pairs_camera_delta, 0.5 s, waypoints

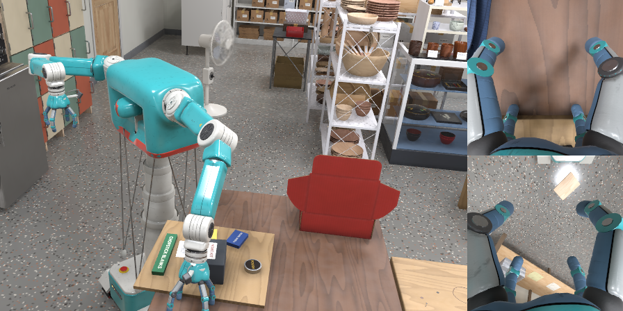R -691 -127 1821, -4 89 45, -14 44 -89, 97, tips 0 -55 123, 55 0 123, 0 55 123, -55 0 124. L -114 404 1223, -10 99 10, -80 -2 -60, 118, tips 0 65 123, 66 0 124, 0 -66 124, -65 0 123. Base. Camera 940, 4 -89 -45

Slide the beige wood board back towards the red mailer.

R: position x=+0 y=+0 z=+0 grip=+1 thumb thumb_x=+0 thumb_y=+0 thumb_z=+0 index index_x=+1 index_y=+0 index_z=+0 middle middle_x=+0 middle_y=+0 middle_z=+0 ring ring_x=-1 ring_y=+0 ring_z=+0 | L: position x=+6 y=-16 z=+37 rotation rx=+0.4 ry=-0.1 rz=+0.0 grip=+1 thumb thumb_x=+0 thumb_y=+0 thumb_z=+0 index index_x=+0 index_y=+0 index_z=+0 middle middle_x=+0 middle_y=-1 middle_z=-1 ring ring_x=+0 ring_y=+0 ring_z=+0 | base forward=+0 left=+0 turn_left=+0.0
